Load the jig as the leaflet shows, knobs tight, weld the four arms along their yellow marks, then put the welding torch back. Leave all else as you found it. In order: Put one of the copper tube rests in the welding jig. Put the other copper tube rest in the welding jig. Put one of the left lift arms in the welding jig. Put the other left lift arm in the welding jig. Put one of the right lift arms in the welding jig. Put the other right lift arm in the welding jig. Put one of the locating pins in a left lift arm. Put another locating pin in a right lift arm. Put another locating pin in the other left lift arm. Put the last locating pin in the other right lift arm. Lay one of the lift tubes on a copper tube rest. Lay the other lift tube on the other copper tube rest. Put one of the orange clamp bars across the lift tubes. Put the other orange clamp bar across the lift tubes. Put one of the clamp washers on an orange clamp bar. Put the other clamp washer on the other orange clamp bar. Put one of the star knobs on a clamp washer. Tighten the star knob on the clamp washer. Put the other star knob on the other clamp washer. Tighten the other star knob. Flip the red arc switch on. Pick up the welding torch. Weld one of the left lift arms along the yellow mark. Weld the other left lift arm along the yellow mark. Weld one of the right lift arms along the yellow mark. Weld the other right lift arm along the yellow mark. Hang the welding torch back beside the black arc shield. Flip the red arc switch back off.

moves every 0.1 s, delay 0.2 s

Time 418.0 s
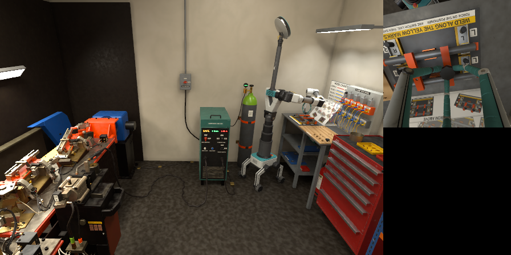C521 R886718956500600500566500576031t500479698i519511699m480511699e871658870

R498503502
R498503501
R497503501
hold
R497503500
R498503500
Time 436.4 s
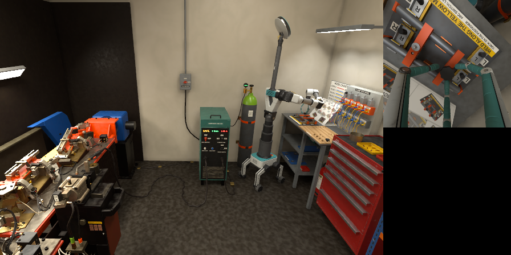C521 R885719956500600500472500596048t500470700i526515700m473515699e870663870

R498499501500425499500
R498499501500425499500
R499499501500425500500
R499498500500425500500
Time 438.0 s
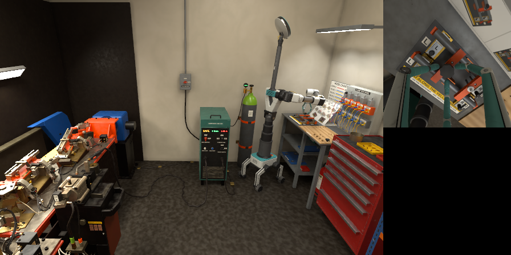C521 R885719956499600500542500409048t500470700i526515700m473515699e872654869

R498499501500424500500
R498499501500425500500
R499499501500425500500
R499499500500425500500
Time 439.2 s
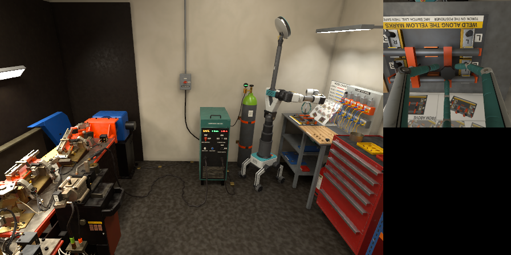C521 R885719956500600500550500587048t500470700i526515700m473515699e872650869

hold
Rt500503500i497498500m502500501
Rt500505500i495497500m504499501
Rt500505500i495497500m504498500
Rt500505500i495497500m505497500
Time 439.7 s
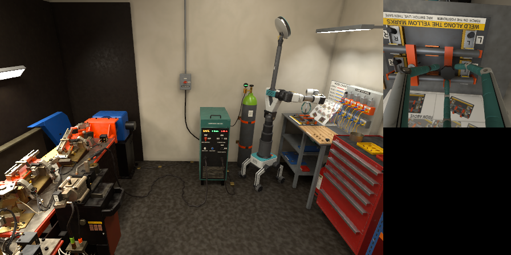C521 R885719956500600500547501588042t500473700i523514700m475515700e872650869

Rt500505500i499499500m505497500
Rt500505500m500499500
Rt500501500i497499499m503498499
Rt500511496i483490494m517490494
Rt500522492i470483488m530483488
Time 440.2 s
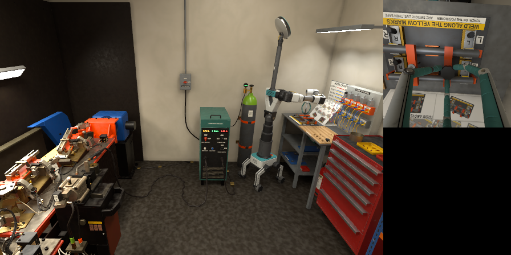C521 R885719956500600500547500588034t500479699i521512700m478513700e872650869

hold
Rt500520493
hold
R499499500500504500500m529485489
R499499500500523500500
R499499500500545500500
R499499500500563500500
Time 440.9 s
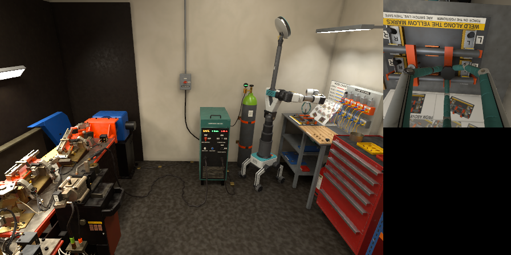C521 R885719956500600500549500587032t500480699i520511699m479513699e872650869

R499499500500571500500
R499499500500574500500i469487488m526483489
R499499500500575500500t500521493i467486487m527481489
R499498500500575500500t500524491i463485484m530479486
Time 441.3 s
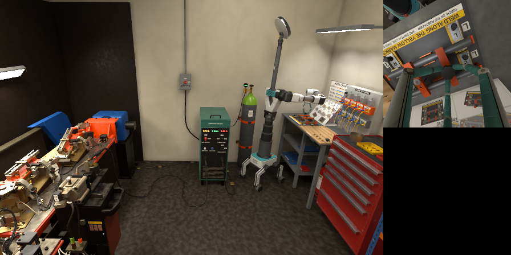C521 R885719956499600500592500540032t500480699i522510699m481514699e872651869

R499498499500576500500t500527490i459483482m534477484
R499498499500576500500t500528489i458482481m536477483
R499498498499576500500i458482481
R499498498499575500500i458483482
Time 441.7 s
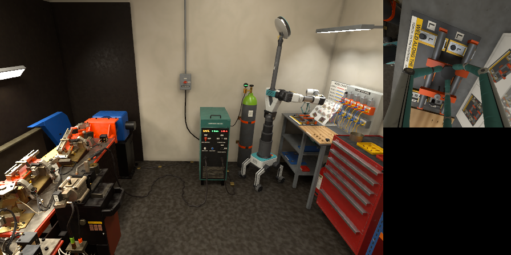C521 R885719957499600501592501460032t500480699i521510699m480513699e872653868

R498498497499575500500
R498498497500575500500
R498498497500576500500
R498498497500576500500t500529489i457484481m535478483
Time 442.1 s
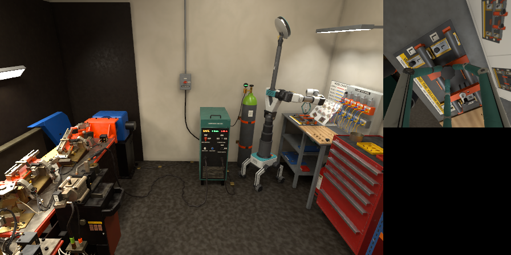C521 R886719957500600500542500409032t500480699i521510699m481512699e872654869

R497498497500576501500
R497498497500575501500
R496498498500575501500
R496498498499575500500i459485482
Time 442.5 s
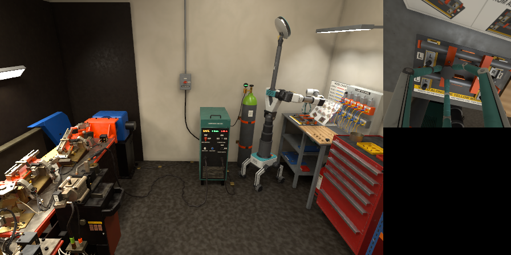C521 R886719957500600501452501412032t500479699i520509699m480511699e871656868

R496498499499575500500
R496498499499575500500
R496498499500575501500i461484483m539482483
R496498500500576500500
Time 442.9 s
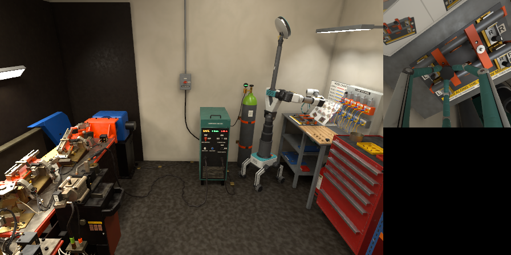C521 R886719956501600500403501475032t500479699i518511699m478510699e871658869

R496498500500576500500i462482483m540482483
R496498501500575500500e498511504
R496498501500575500500e497513503
R496498501500575500500i463480482m541482482
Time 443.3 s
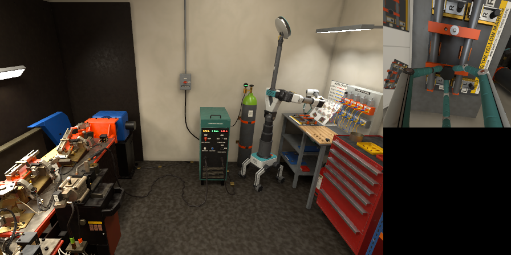C521 R886719956501600500417501555032t500480698i518512699m477510699e871660869

R497497501500572500500
R497497501500552500500
R498497501500530500500
Rt500525491i465482485m537483485
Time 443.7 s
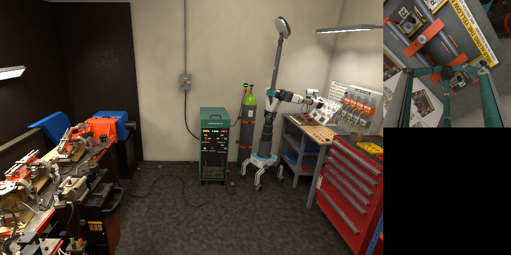C521 R886719956500600500482500598032t500480698i519512699m478512699e870664870

Rt500523492i467484486m535485486
Rt500519494i472487489m531488489
hold
R498498501t500510497i485493495m516493495
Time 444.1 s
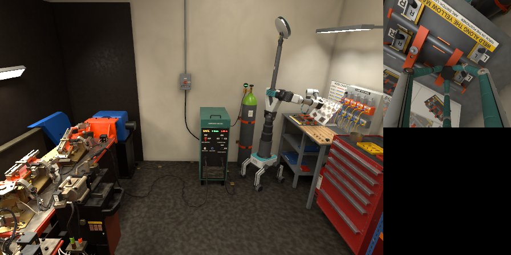C521 R886719956500600500499500600033t500479698i520512699m478512699e870664871

Rt500501500i499500500m500499500
Rt500499500i501500500m499500500
Rt500499500i501501500m499501500
Rt500499500i501501500m499501500
Rt500498500i502501500m499501500
Rt500494500i505503500m497503500
Rt500494500
Rm499501500
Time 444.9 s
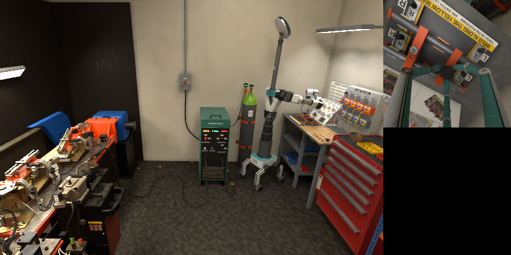C521 R885719956500600500499500600042t500474699i524514700m474514700e870664871

hold
Rt500499501
hold
R498500500500488500500
R498500500500466500500
R498499500500445500500
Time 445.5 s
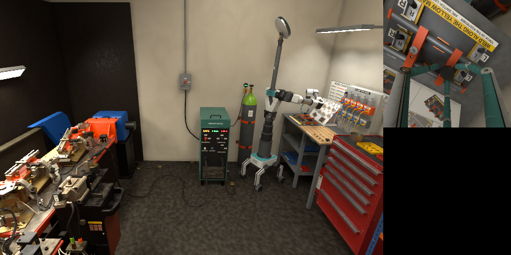C521 R885719956500600500497500600048t500469700i526515700m473515700e870664871

R499498500500432500500
R499498500500427500500
R499499500500425500500
R499499500500425500500
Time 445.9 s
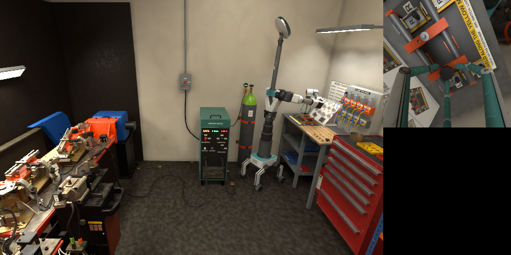C521 R885719956500600500437500578048t500469700i526515700m473515700e870662870

R499499500500425499500
R498499500500425499500
R498499501500425500500
R498498501500425500500
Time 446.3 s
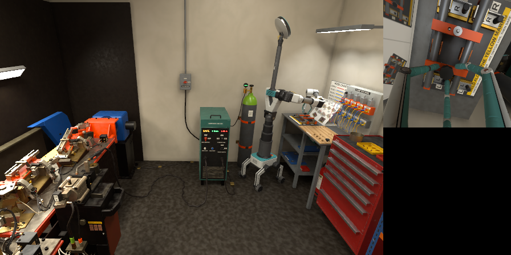C521 R885720956500600500400500506048t500469700i526515700m473515700e871659869

R499499501500425500500
R499499500500425500500
R499499500500425500500
R499498500500425500500
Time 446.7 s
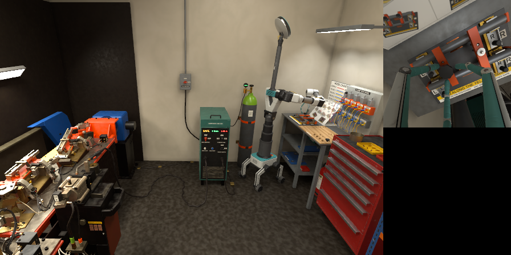C521 R885719956500600500428500431048t500469700i526515700m473515700e871657869

R499498501500424500500
R498499500500424500500
R498499500500425500500
R498499500500425500500
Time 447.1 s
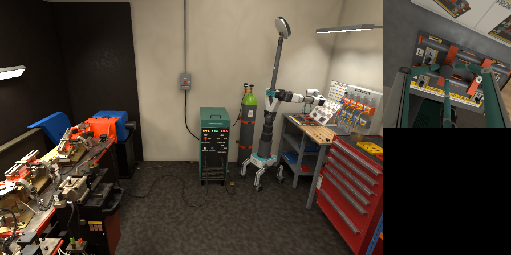C521 R885719956499600500502500400048t500469700i526515700m473515700e872655869

R499498501501425500500
R499499501500425500500
R499499501500425500500
R499499500500425500500
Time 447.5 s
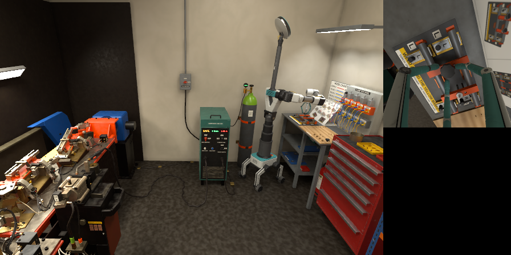C521 R885719956499600500575500434048t500469700i526515700m473515700e872653869

R498499500500425500500
R499499500500425500500
R499498500500424500500
R499498501500424500500
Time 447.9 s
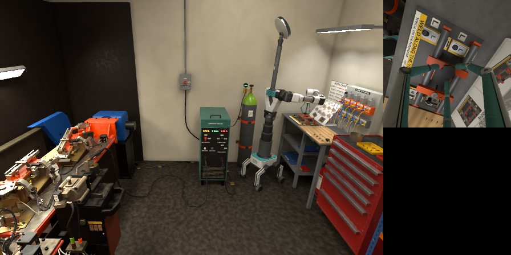C521 R885720956500600500600500510048t500469700i526515700m473515700e872652869

R498499501500425500500
R498499500500437500500
R498499500500459500500
hold
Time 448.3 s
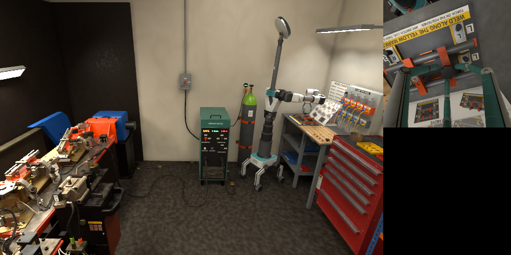C521 R885719956500600500568500573048t500469700i526515700m473515700e872651869

hold
hold
hold
Rt500504500i497498500m503498500
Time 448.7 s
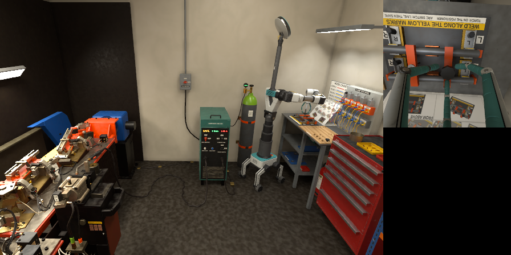C521 R885719956500600500547500588048t500469700i526515700m473515700e872650869

Rt500506500i495497500m505497500
Rt500506500m505497500
Rt500506500i495497500m505497500
Rt500506500i495497500m501500500
Rt500506500i500500499
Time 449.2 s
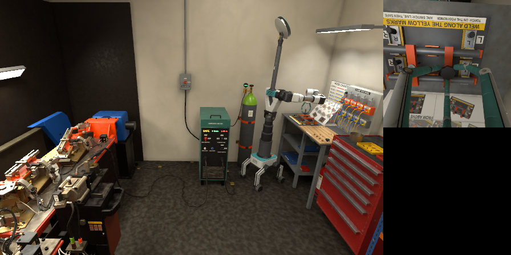C521 R885719956500600500547500588038t500476700i522513700m477513700e872650869

Rt500507498i491495497m511494497
Rt500519493i474485490m528484489
Rt500530487i461477482m541476481
Rt500532486i458476479m543476479
Ri458476479
Ri457476479m544475478
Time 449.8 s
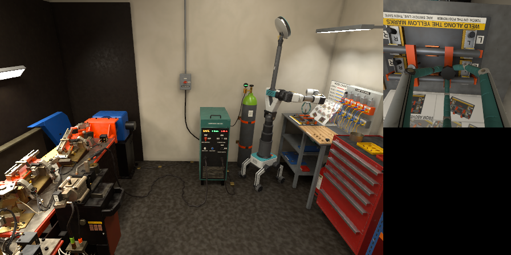C521 R885720956500600500547500588031t500482699i520512699m479512700e872650869

R499498501500504500500t500532486i456476478m545474477
R499498501500523500500t500534485i454475476m547473475
R499498501500545500500
R499498501500563500500i453475476
R499498501500571500500
